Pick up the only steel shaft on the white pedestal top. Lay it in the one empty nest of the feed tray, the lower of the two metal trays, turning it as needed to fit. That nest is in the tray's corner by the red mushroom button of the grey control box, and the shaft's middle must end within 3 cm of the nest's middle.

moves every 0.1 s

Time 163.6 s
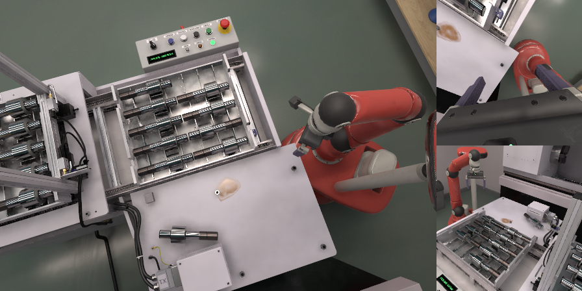C577 R565700304500600500546500589110e637686325

R501500501500500500497
R495501496499499501500
R486503489498497503493
R474506478496495506500
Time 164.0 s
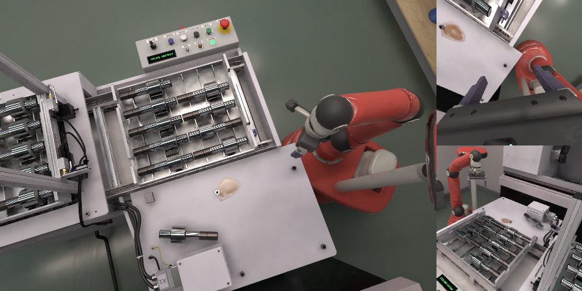C577 R561701301497600498544503590100e635686324

R463509469495493508493
R456511463494492510500
R452513461493492511493
R452513461493492511500
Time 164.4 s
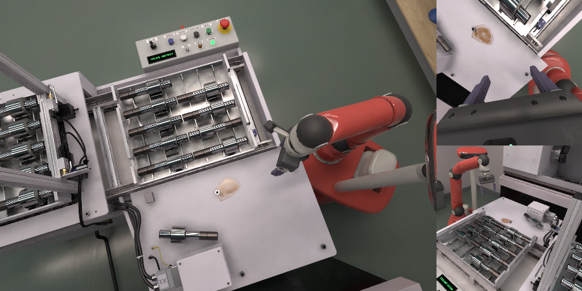C577 R546705288487599490534514593086e626687322

R452513460493492511494
R452514459494493512500
R452514460494493512495
R453514461494494512500
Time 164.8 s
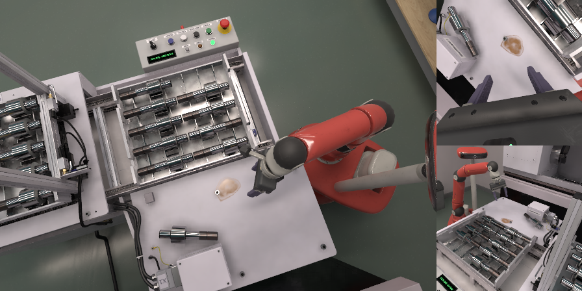C577 R524712269472594479520527594075e615689318

R453515461494495512496
R453516461494496512500
R453518461495496511500
R454519461495496510500
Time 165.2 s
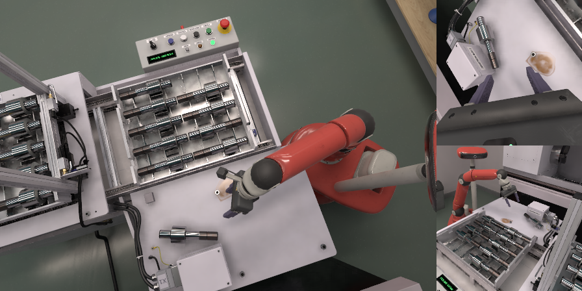C577 R505719253461587470510536593071e602693312

R455520462496497508500
R456521464496498507500
R458522465497499506497
R464518470497499505497
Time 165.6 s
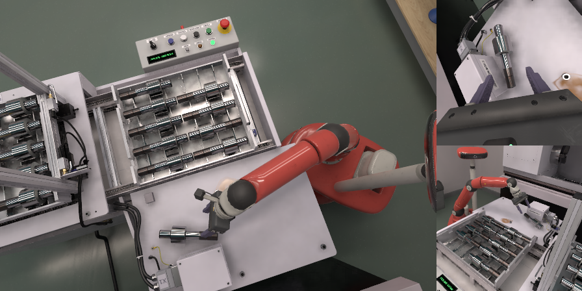C577 R487728238455582465504541591068e587702304

R473514477498499504500
R483508487
R493502495499500502500
hold
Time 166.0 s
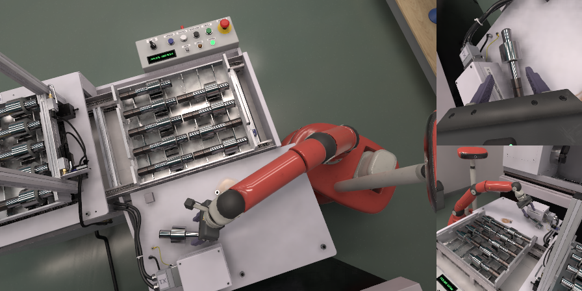C577 R481731232453580463502543590068e580708299

R502498501
hold
hold
R498505500
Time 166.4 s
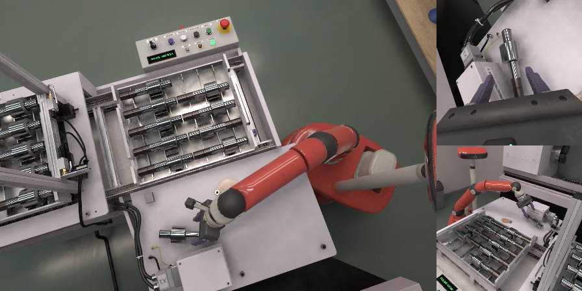C577 R481731232452580463502543590068e580708299

R493515499
R488524496500501500500
R486525494
R487523492
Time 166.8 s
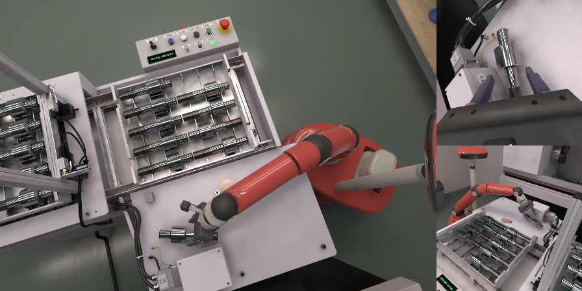C577 R476741230452580464503543590068e577711298

R489519492
R493513494
R497506497
hold
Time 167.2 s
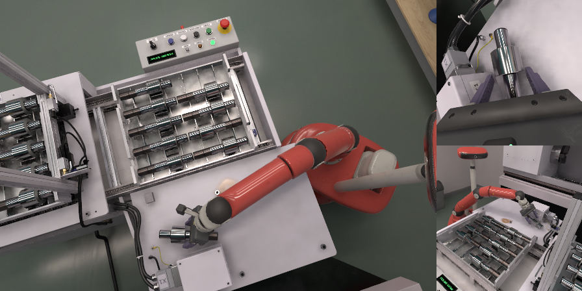C577 R473746228452580464503543590068e574714296

hold
R502498501500500500460
R501499500500500500460
R501499500500500500460
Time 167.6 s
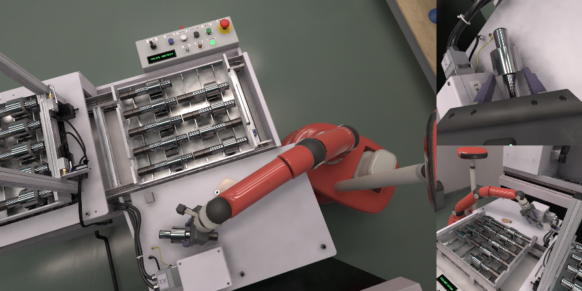C577 R473746228452580464503543590060e574715295

R501498500500500500490
R501498501500500501490
R501498501500500501490
hold
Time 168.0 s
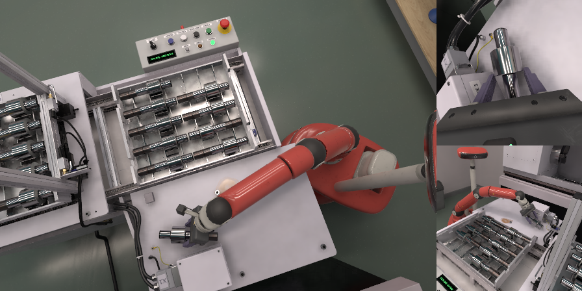C577 R473746228452580464502543590060e574714295

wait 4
R502498501
R506496503
R512495506501501500500
R522496510502503500500
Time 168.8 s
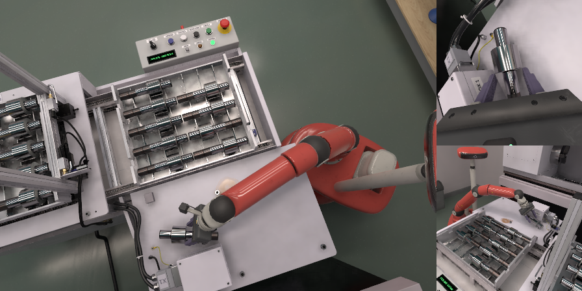C577 R476744230451580464503543590050e576712297

R529502513504505499490
R534501512504507499460
R525499509503505499460
R511499504501502499468
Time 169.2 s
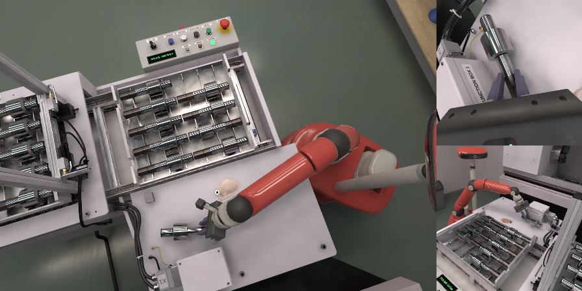C577 R486743234448581471510539591014e588703300

R500501500500500500500
R497505498
hold
hold
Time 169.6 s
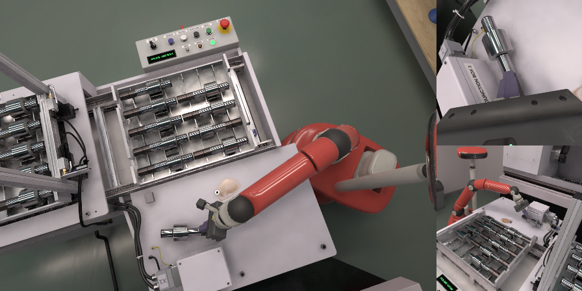C577 R486743234448580471509539591000e588702300

hold
R498498500502499500520
R496490499504498502540
R490485499507496504540
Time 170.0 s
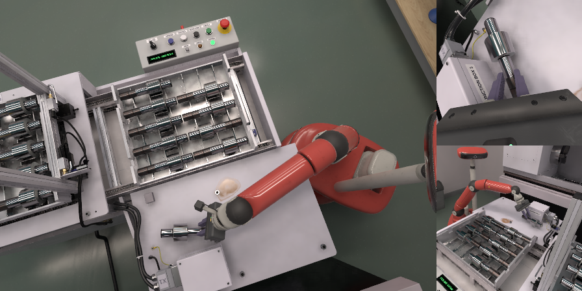C577 R484741233448581473507536593029e587703299

R485484501508495506540
R482490502508494506535
R483494502507495506500
R489496501505497504500
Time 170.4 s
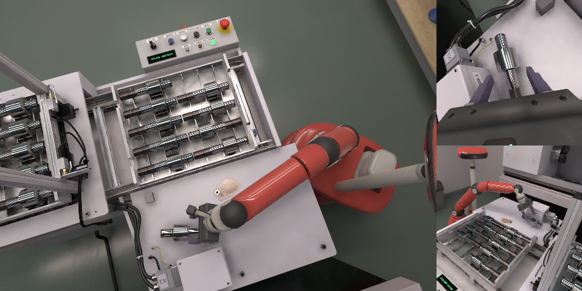C577 R478738234444579477498527596071e582708295

hold
R501498500500500501500
hold
hold
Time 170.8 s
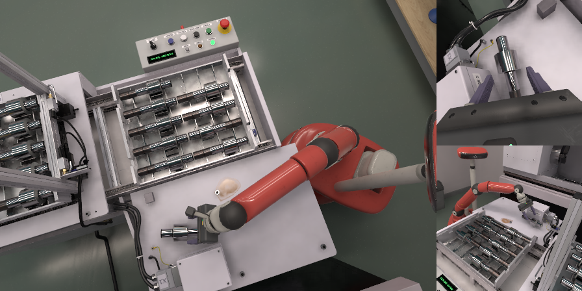C577 R476737234443579478497525597071e581709295

hold
hold
R502498501
hold
R502498501
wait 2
R495505498
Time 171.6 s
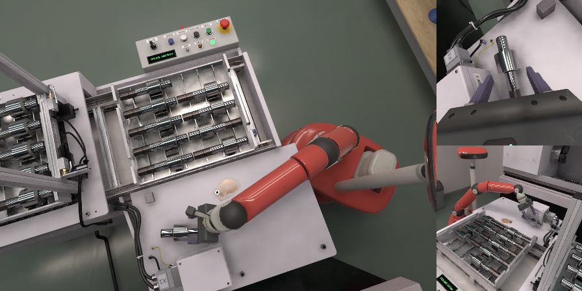C577 R476737234442579478497525597071e582708295

R489511495500499501500
R486516494
R487516494
R488515495
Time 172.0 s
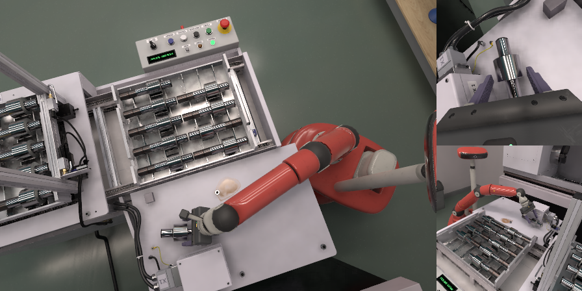C577 R471744231442578477496525597071e577713292

R490514496
R494508498
hold
hold
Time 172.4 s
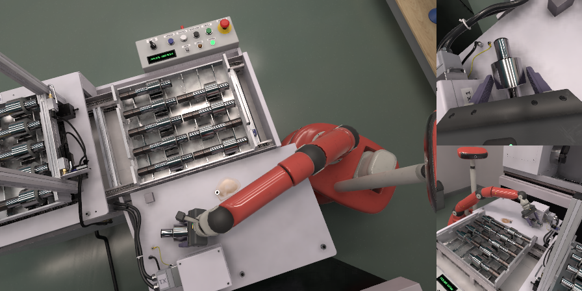C577 R468747230442578477496525597071e574716291

R502498501500500500460
R501499501500500500460
R501500500500500500460
R501500500500500500490
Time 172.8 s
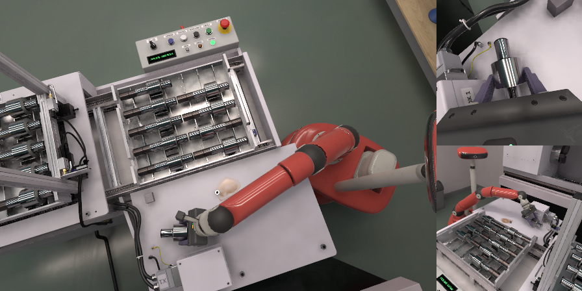C577 R468747230442578477496525597060e574717291

R501500500500500500490
R501500500499500500490
hold
hold
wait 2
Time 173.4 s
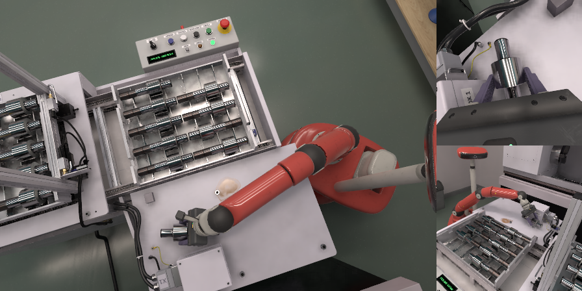C577 R468747230442578477496526597060e574716291

R506499502
R511498504501500500500
R518498508
R524498511502501500500
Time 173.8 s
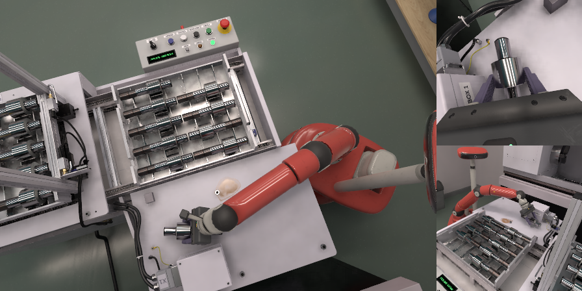C577 R471747231442578477496525597060e578712293

R531498514502503500500
R537498513502505500500
R541498511502507499500
R543498508503508499500
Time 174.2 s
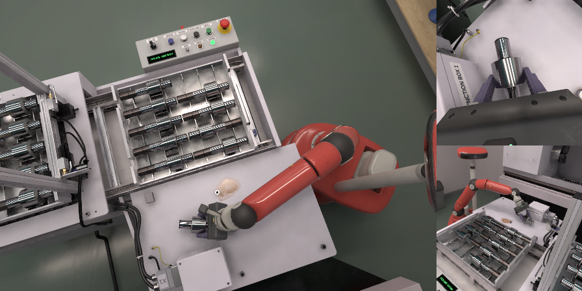C577 R483747236440578483503523597060e590702297

R544498505502510498500
R544498503502512498500
R544498504501515496500
R545498506501517494500
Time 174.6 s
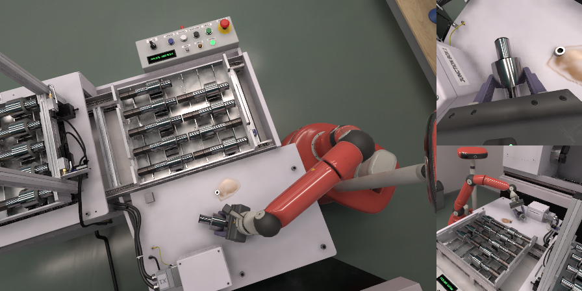C577 R502747239441581498523520595060e602696297

R544499511500518493500
R542498516500520493500
R537498523499522494500
R533498527499522495500
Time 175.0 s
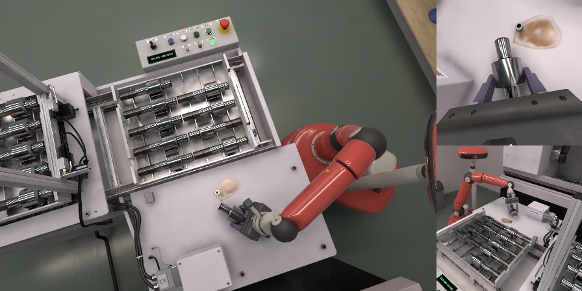C577 R516747245449585511547517586060e610693299

R529497533500523496500
R527497534501523497500
R524497534501523498500
R523497532501522499500
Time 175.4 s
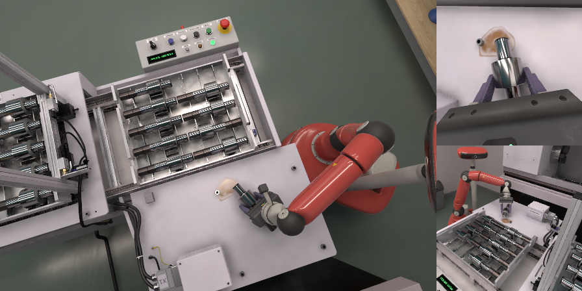C577 R528748260460587528576514563060e614691303

R523497528501522499500
R521497524501521499500
R519497519501518499500
R516497514501515499500
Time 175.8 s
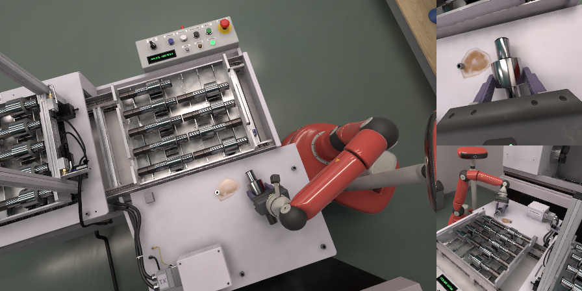C577 R535748269471587539591513539060e617690305

R513498509501512499500
R509499505500508499500
R506499502500504500500
hold
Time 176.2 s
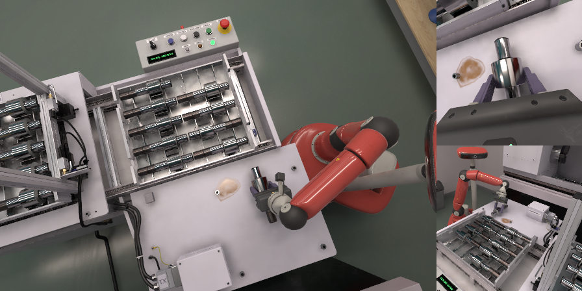C577 R538748271475587542595513529060e617690306

hold
hold
R502499500500500499510
R502498499499499498509
R503499497491498495500
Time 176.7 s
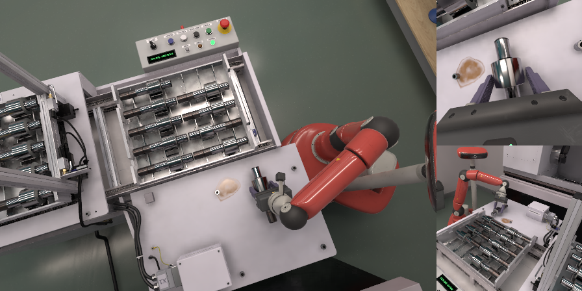C577 R538747271476588541595512529069e617690306

R502501495481497491500
R502501494472497487500
R503500492468497485500
R503499491466498485500
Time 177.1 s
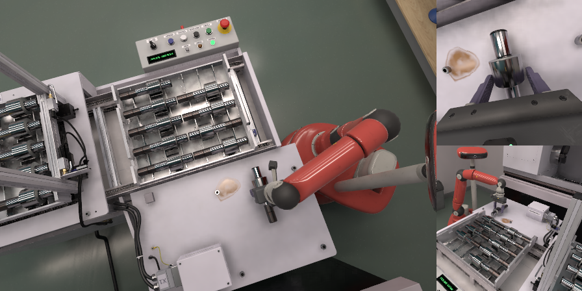C577 R539748268490599509595506530069e618689312

R503499491465499485500
R503498493468499486500
R502498494473499489500
R501499496484500493500
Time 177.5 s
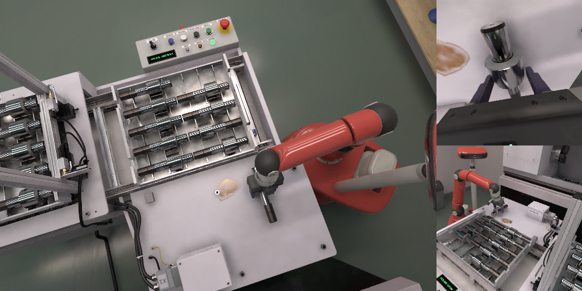C577 R540747265510594466595501530069e616689316

R501499499494500497500
hold
hold
R502500501
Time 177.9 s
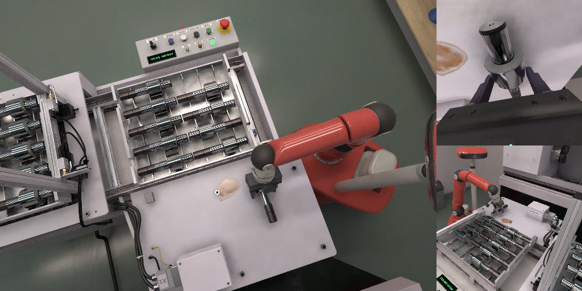C577 R540747265512591462595500530069e615689316

R502501500500500501460
R502501500499500501460
R501500500500500500460
R501499501500500500490
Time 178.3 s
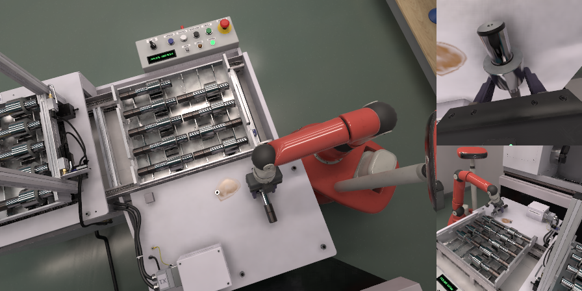C577 R541748265512591461595500530060e616689316

R501499501500500500490
R501499501500500500490
hold
R501498501
R501496501
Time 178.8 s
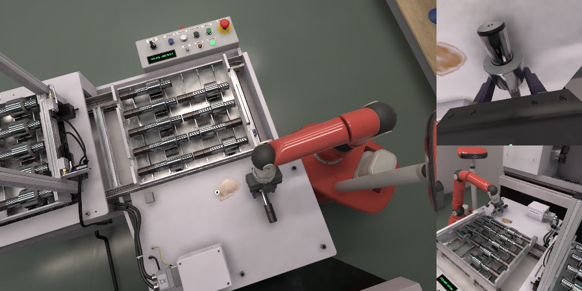C577 R541748265512591461595500530060e616689316

R501495501
R501493501
R501492501
R501490501
R501488500
